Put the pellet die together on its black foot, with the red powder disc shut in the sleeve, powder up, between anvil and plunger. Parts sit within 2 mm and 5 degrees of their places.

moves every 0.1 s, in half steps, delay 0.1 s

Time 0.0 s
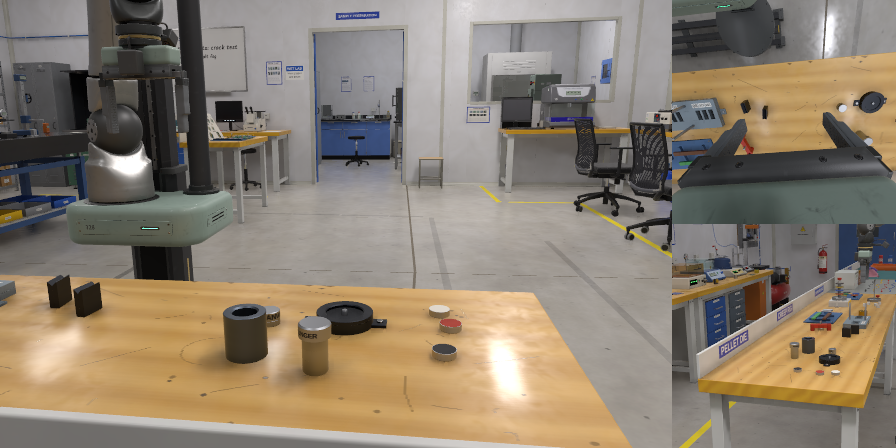C513 R421509468500600500599500487110e381417543

hold
B500505500
B500519500
B500533500
B500540500
B500536500
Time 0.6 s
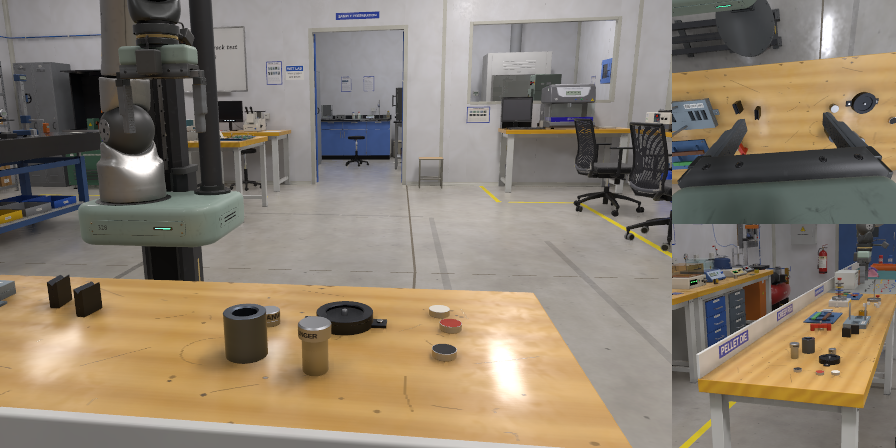C513 R430509467500600500599500487110e389417542

B500522499
hold
hold
hold
hold
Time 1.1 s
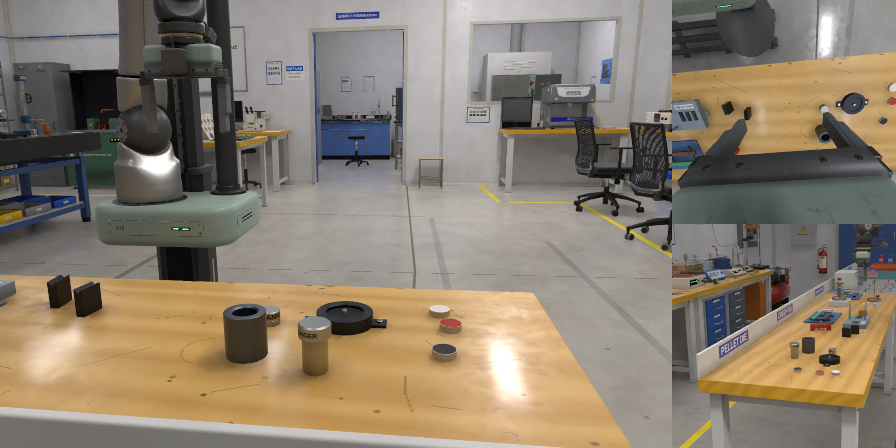C513 R438509466500600500599500487110e399417540

hold
hold
R502502499500494500460
R504504495500488500460
R514512487500480500460
R525524479500474500478
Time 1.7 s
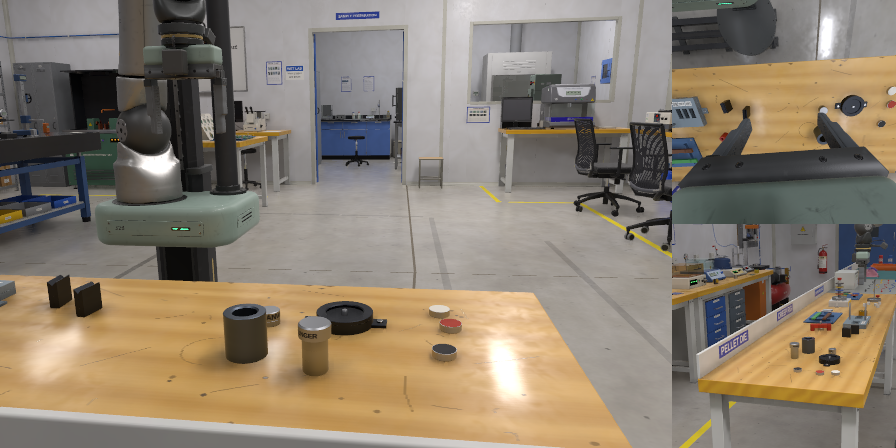C513 R438510466500600500600500491080e399417540

R540542465500468500500
R552558454500464500500
R559568447500466500500
R558572445500470500500
R558576448499472498500
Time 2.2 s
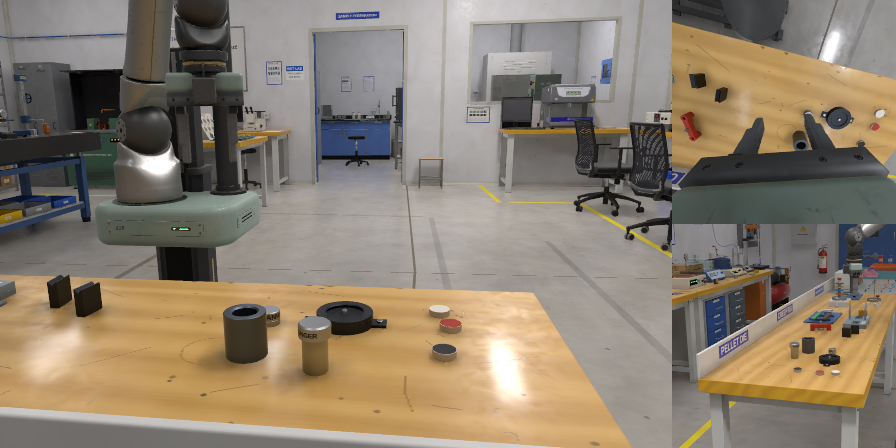C513 R450522456500600500598500520058e412423527

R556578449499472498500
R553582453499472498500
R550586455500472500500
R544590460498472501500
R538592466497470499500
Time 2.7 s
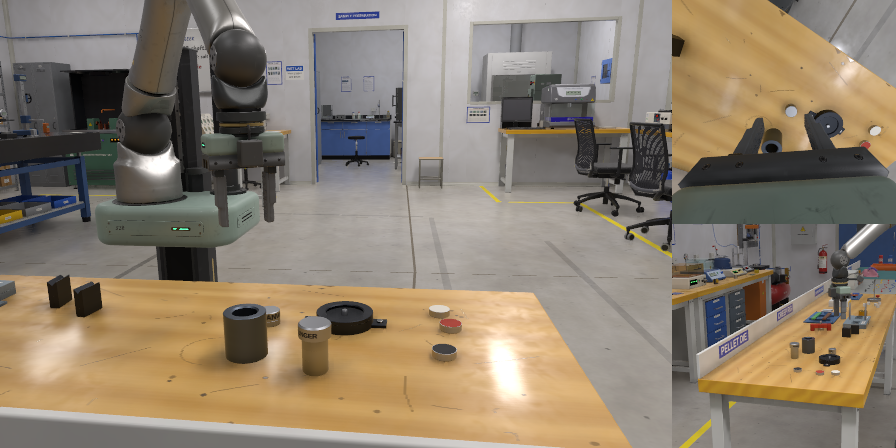C513 R465544442500600501589500546058e427437508

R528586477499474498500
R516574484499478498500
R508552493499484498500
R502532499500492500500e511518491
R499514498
